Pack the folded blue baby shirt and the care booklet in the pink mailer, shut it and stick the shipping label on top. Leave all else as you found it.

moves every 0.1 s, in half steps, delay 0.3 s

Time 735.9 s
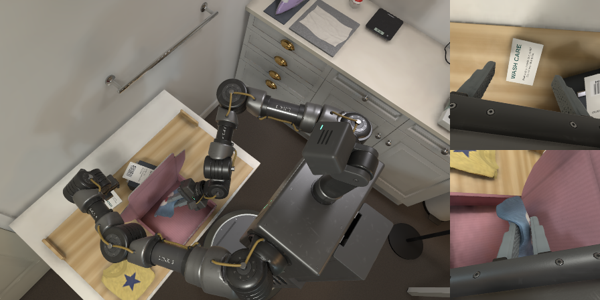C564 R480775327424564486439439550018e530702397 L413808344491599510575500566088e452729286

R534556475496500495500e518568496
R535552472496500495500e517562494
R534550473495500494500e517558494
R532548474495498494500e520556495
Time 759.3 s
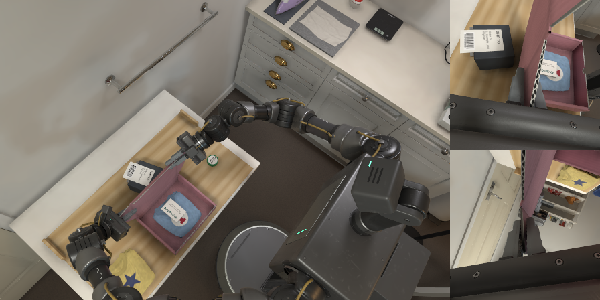C564 R477751354423541451563560450007e586738408 L447778322550561561578500437005e463701242

R500510500538502551500
R500510500538500551500
R500512500540500552500
R498512501540502552500
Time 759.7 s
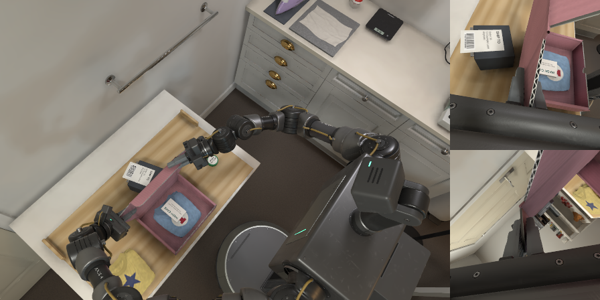C564 R478753353412525460538588470007e595748407 L447778322550561561578500437005e463701242

R498510501540502552500
R499510503539500550500
R497508504539500548500e501512484
R497508504533500542500e496508487
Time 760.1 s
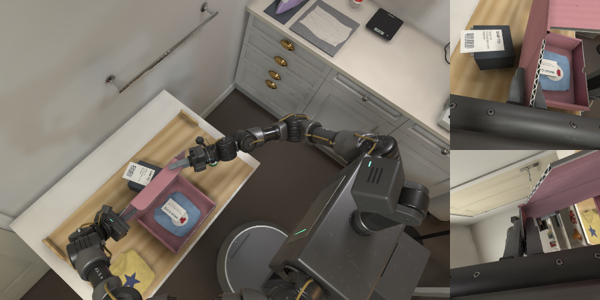C564 R478755353407504464506600496006e601757402 L447778322550561561578500437005e463701241

R498504501524500531500e492506488
R498502501513500518500
hold
hold
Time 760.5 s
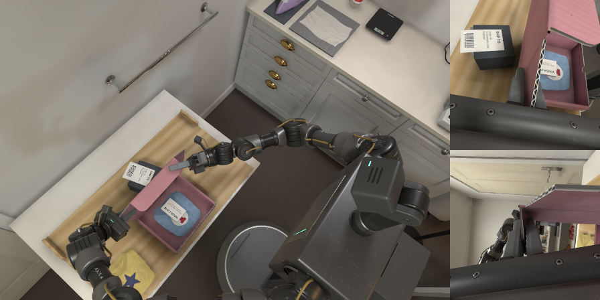C564 R478756353409485462476595520006e602760399 L447778321550561561578500437005e463701241

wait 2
R500498500497502499500
R502496499486502485500
R502492499474500468505
R504490500463500456500
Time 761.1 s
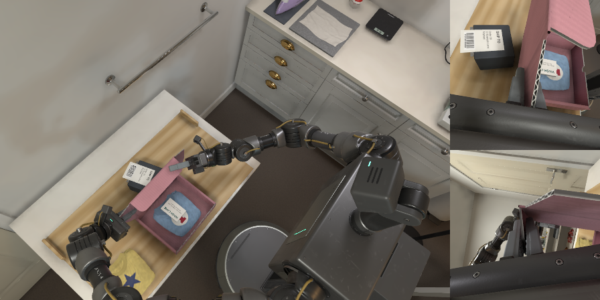C564 R478757353410482461471593524006e601760398 L447778322550561561578500437005e463701241

R505490502459500451514
R509492505457500447500
R514490506458500449509
R524486513461500452500
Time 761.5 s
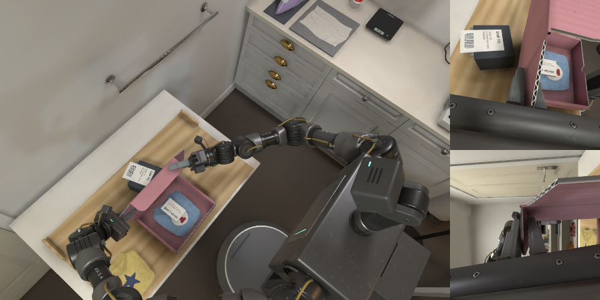C564 R478755353407494464490599509011e602759400 L447778321550561561578500437005e463701241

R533482518466500457500
R535480518476500469500e509460542 L497498495
R535484518487498482496 L492498488
R544484521492498488500 L485500483
